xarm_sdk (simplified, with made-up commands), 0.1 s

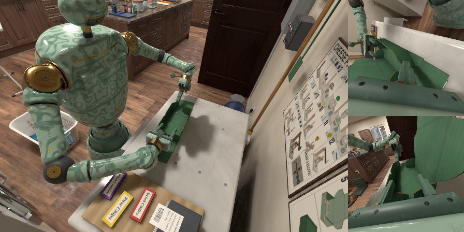R 487 -22 68, -2 99 -14, 100 2 1, 63. L 432 226 52, 3 -79 -61, -3 61 -79, 0. Base. Camera 696 -494 656, -26 67 -70, 90 42 7
right.set_servo_cartesian([487.0, -22.1, 67.5, 176.1, -81.8, 94.9])
right.set_gripper_position(485)
left.set_servo_cartesian([431.6, 225.9, 51.8, -127.5, -0.1, -177.4])
left.set_gripper_position(0)
base.move(0.0, 0.0, 0.0)

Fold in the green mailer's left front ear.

right.set_servo_cartesian([486.5, -22.0, 60.6, 179.7, -81.4, 91.3])
right.set_gripper_position(487)
left.set_servo_cartesian([453.6, 207.7, 42.4, -128.1, -0.6, -177.4])
left.set_gripper_position(3)
base.move(-0.1, -0.1, 0.0)
